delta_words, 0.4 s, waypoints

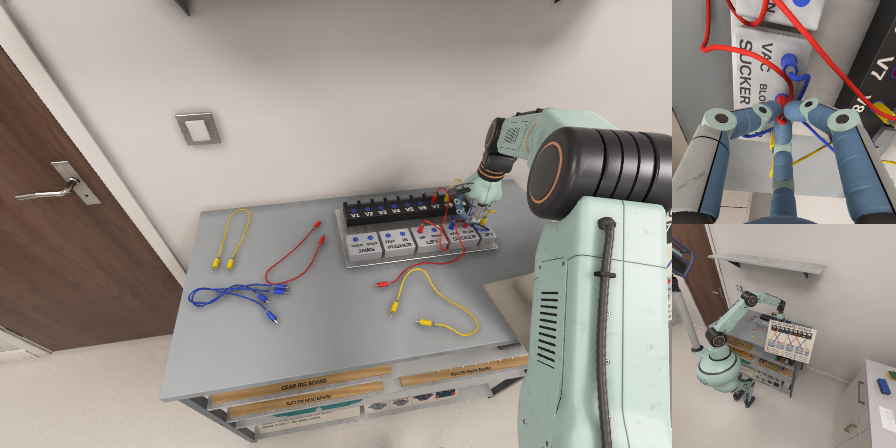R 370 581 563, 0 100 2, 20 -2 98, 4, tips 0 -11 146, 8 4 144, -9 4 144. Base. Camera 1523, 0 73 68, 100 0 0

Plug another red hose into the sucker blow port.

R right 1 down 4 near 1 tipnear 1 close 4t500508496i490496495m509496496 B500500500
